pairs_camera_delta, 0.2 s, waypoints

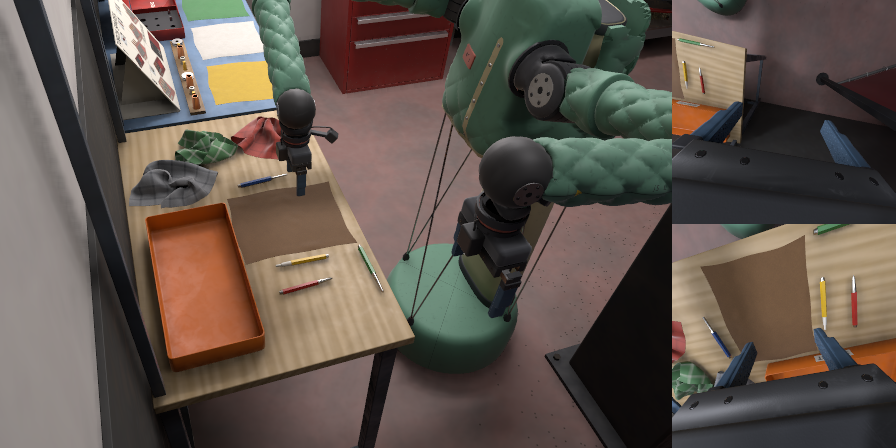R -99 -111 1449, -5 69 72, 31 70 -65, 81. L 211 80 875, -5 69 72, 31 70 -65, 110. Base. Camera 2011, 5 -69 -72

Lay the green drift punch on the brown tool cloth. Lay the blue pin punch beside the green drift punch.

R: position x=-18 y=-10 z=+30 rotation rx=+0.1 ry=-0.7 rz=-0.7 grip=-40 | L: position x=+0 y=+0 z=+0 rotation rx=+0.0 ry=+0.1 rz=-0.1 | base forward=+0 left=+0 turn_left=+0.0
